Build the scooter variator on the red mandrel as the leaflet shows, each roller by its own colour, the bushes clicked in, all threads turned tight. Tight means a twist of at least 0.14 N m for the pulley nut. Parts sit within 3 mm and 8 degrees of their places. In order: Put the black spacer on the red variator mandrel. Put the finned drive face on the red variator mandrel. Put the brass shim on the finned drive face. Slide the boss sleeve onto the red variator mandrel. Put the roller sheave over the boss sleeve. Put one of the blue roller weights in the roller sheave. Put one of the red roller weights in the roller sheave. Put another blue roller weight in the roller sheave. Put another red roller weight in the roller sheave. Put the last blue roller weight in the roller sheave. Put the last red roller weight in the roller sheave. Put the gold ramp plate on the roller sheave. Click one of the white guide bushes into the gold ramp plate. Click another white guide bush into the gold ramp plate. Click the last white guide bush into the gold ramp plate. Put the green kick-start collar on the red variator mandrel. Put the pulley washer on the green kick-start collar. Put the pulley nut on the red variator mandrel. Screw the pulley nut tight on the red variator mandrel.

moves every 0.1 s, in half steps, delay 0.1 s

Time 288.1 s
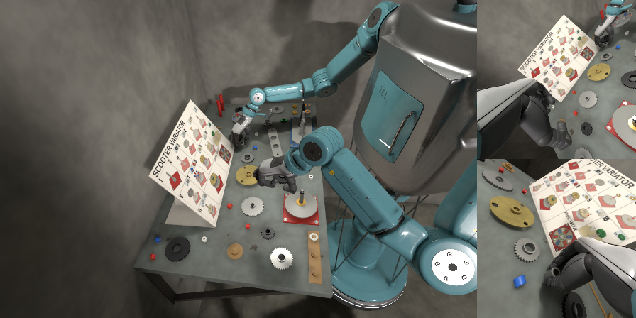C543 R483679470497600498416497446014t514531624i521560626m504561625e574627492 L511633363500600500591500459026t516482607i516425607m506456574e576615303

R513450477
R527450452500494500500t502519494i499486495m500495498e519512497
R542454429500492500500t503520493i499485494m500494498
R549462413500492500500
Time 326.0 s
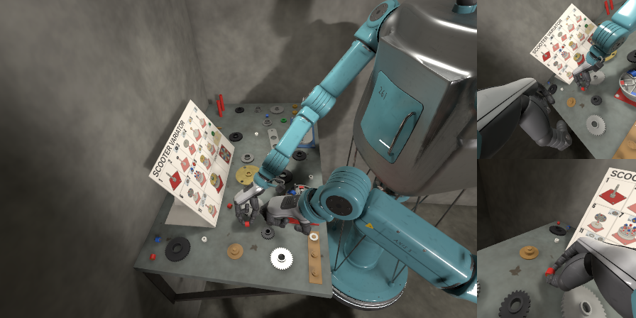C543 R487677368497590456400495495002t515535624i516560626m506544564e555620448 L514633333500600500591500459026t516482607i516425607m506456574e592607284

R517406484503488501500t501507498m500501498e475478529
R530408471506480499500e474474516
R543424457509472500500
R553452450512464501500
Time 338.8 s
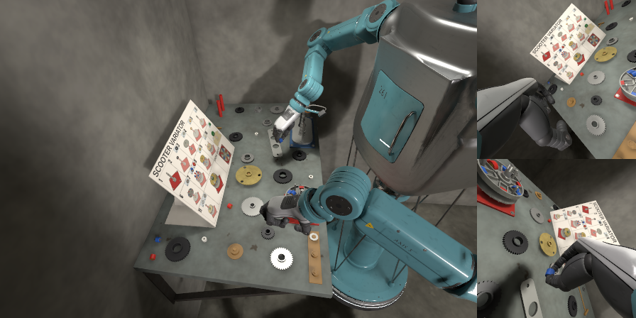C543 R525660443482597514423495437003t515534624i516558626m507545563e573600520 L514633333500600500591500459026t516482607i516425607m506456574e592607284

R518492384491450487500e443516451
R523492384492448484500e440510446
R525490385492444484500e436504439
R529492388493440483500e431494432
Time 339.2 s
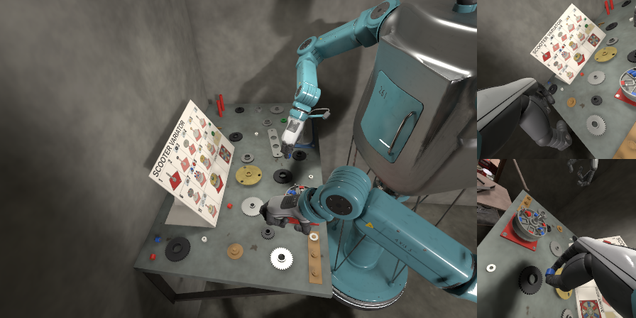C543 R530659418489599503452497412003t515534624i516558626m507545563e560603509 L514633333500600500591500459026t516482607i516425607m506456574e592607284

R531492391495438482500
R531492396497436481500
R533498399499438480500
R529506408502444483500
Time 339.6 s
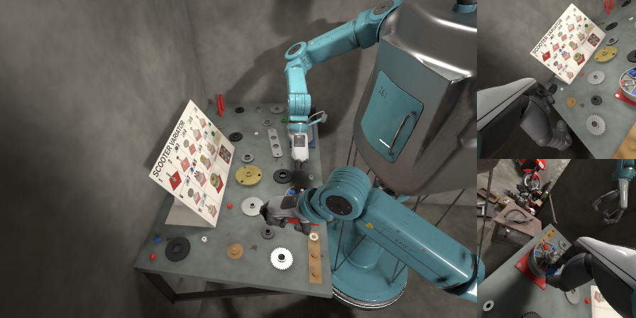C543 R537658395502600499495499400003t515534624i516558626m507545563e545600490 L514633333500600500591500459026t516482607i516425607m506456574e592607284

R525516423502454486500
R516524453500472491500
R509530482500488496500
R504528498
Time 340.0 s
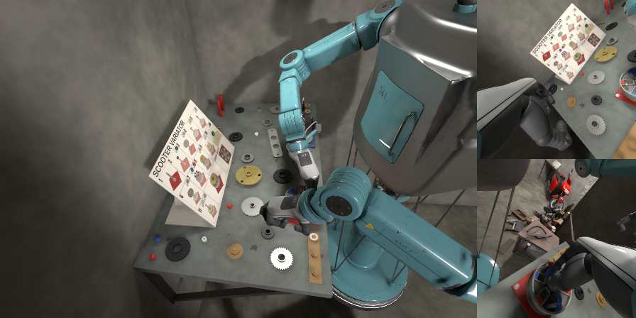C543 R541662385509600502518500402003t515534624i516558626m507545563e541601476 L514633333500600500591500459026t516482607i516425607m506456574e592607284

R500522500
R500514500
hold
hold
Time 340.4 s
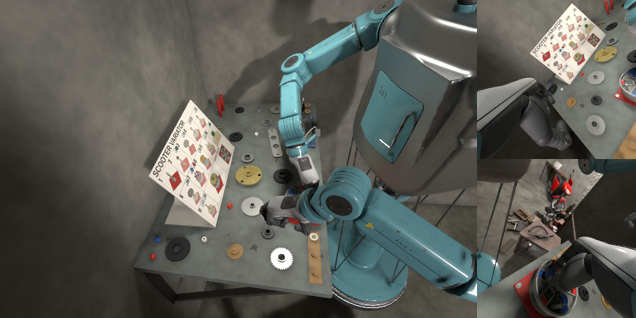C543 R541665385509600502518500402003t515534624i516558626m507545563e542603476 L514633333500600500591500459026t516482607i516425607m506456574e592607284

hold
hold
R500500500498494501500
R500502500497490499500
R500506500497492499500
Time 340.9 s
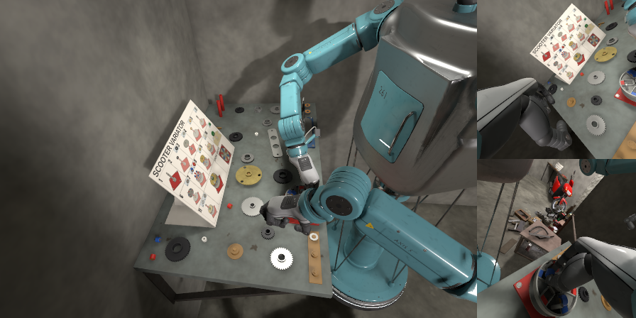C543 R541665385509600501521499402003t515534624i516558626m507545563e542603475 L514633333500600500591500459026t516482607i516425607m506456574e592607284

R499510503
R501512502500498500500
R500512500500498500500
R502508499
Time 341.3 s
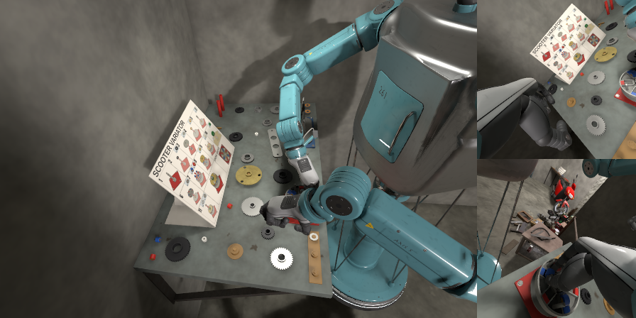C543 R541668385509600501523498403003t515534624i516558626m507545563e543604475 L514633333500600500591500459026t516482607i516425607m506456574e592607284

R500504500
hold
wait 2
Rt500504499i501496499
R500502500t500501500i500499500
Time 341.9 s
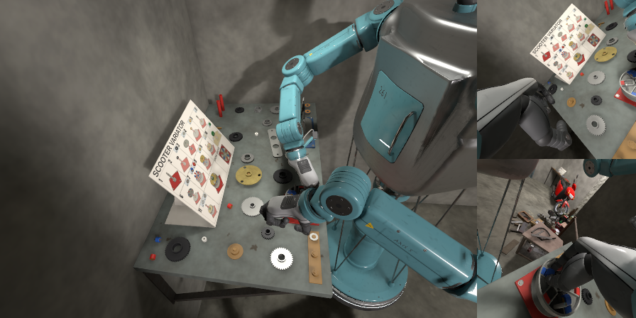C543 R541668385509600501523498403003t515534624i516558626m507545563e543605475 L514633333500600500591500459026t516482607i516425607m506456574e592607284

R500500500t500499500i500501500
Rt500498500i500502500
Rt500498500i500502500
Rt500497500i499503500
